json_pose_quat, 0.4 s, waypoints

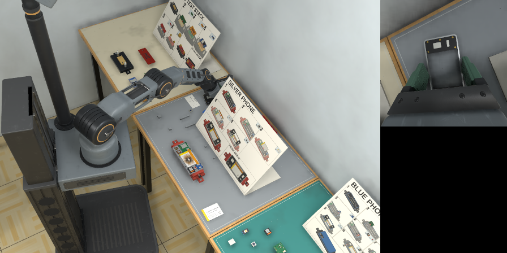R 673 341 23, 61 1 -79, 3 -100 1, 73. Base. Camera 105 -932 1560, 19 58 -80, 97 -24 6
{"arm": {"position": [0.673, 0.341, 0.023], "rotation": [0.001, -0.946, -0.014, -0.324], "gripper": 0.073}, "base": [0.000, 0.000, 0.000]}

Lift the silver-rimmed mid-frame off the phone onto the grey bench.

{"arm": {"gripper": 0.088}}
